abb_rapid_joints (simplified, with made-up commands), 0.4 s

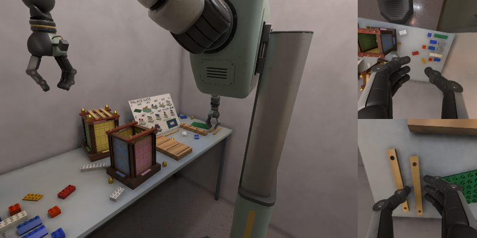R joints 45 64 -121 36 -20 34 96, 283 -749 32, -1 1 -100, 100 -8 -1, 27, tips 0 -23 145, 23 22 147, 0 22 146, -23 22 147. L joints 137 48 -131 108 -77 26 45, 500 316 492, 1 0 -100, 13 99 0, 31, tips 0 25 145, 23 -23 147, 0 -23 147, -23 -24 147. Torso joints 914. Base. Camera -96 644 604, 42 -84 -34, -89 -46 4
T_ROB_R: MoveAbsJ [44.6,64.2,-120.5,35.6,-20.2,34.5,96.4], v10, fine, tool0;
T_ROB_R: g_MoveTo 27.4;
T_ROB_R: Set_thumb [0.0,-23.4,144.9];
T_ROB_R: Set_index [23.0,21.8,147.0];
T_ROB_R: Set_middle [0.0,21.7,146.3];
T_ROB_R: Set_ring [-23.0,21.8,147.1];
T_ROB_L: MoveAbsJ [136.7,48.5,-130.9,108.5,-77.2,26.3,44.8], v10, fine, tool0;
T_ROB_L: g_MoveTo 30.5;
T_ROB_L: Set_thumb [0.0,24.8,144.8];
T_ROB_L: Set_index [23.0,-23.5,146.6];
T_ROB_L: Set_middle [0.0,-23.4,146.7];
T_ROB_L: Set_ring [-23.0,-23.6,146.9];
Set_torso [913.5];
Set_base [0.0,0.0,0.0];

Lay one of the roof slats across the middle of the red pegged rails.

T_ROB_R: MoveAbsJ [39.6,59.8,-119.2,27.9,-17.5,37.9,98.5], v80, fine, tool0;
T_ROB_R: g_MoveTo 27.5;
T_ROB_R: Set_thumb [0.0,-23.0,144.2];
T_ROB_R: Set_index [23.0,21.6,147.1];
T_ROB_R: Set_middle [0.0,21.8,146.3];
T_ROB_R: Set_ring [-23.0,21.7,147.1];
T_ROB_L: MoveAbsJ [136.7,48.4,-130.9,108.5,-77.2,26.3,44.9], v10, fine, tool0;
T_ROB_L: g_MoveTo 30.3;
T_ROB_L: Set_thumb [0.0,25.6,144.7];
T_ROB_L: Set_index [23.0,-22.9,146.5];
T_ROB_L: Set_middle [0.0,-22.8,146.7];
T_ROB_L: Set_ring [-23.0,-23.7,146.9];
Set_base [0.0,-0.1,0.0];
